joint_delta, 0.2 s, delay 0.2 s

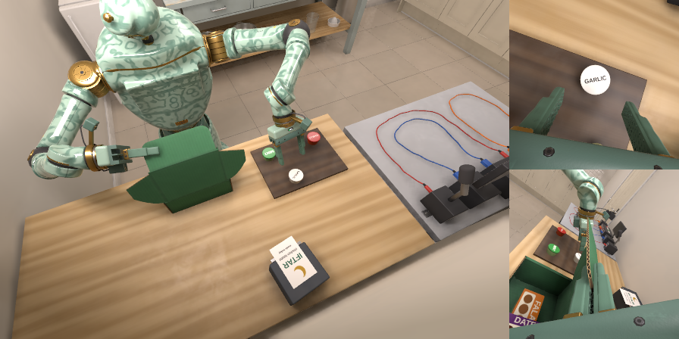R joints 81 43 -39 104 -78 60 -104, 581 -75 253, 16 98 -13, 62 0 78, 2. L joints 136 53 -114 99 -119 81 -148, 652 311 103, 44 5 -90, 13 -99 0, 73. Torso joints 148. Base. Camera 1039 37 752, -50 18 -84, 38 92 -3

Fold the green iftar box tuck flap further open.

R402508549567495435267498 L475492500475498478502500 B500500500
